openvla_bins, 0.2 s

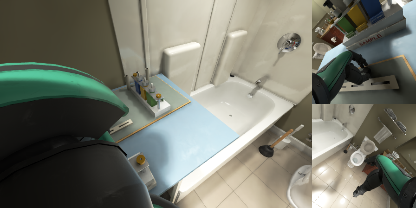R 584 115 -82, 2 73 69, 76 -46 46, 96, tips 15 -12 123, 21 106 124, 4 106 125, -13 107 122, -28 104 102. L -253 176 576, 3 73 68, -78 -41 47, 24, tips 15 -27 125, 24 -67 126, 7 -66 125, -10 -40 66, -21 -39 60. Base. Head 50 42. Camera 554, -3 -73 -69

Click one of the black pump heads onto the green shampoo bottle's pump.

128 128 128 128 128 128 255 128 128 128 128 128 128 128 128 128 128 128 128 128 128 128 128 130 130 128 128 128 64 128 128 128 128 128 128 128 128 128 128 128 128 128 128 128 128 128 128 128 128
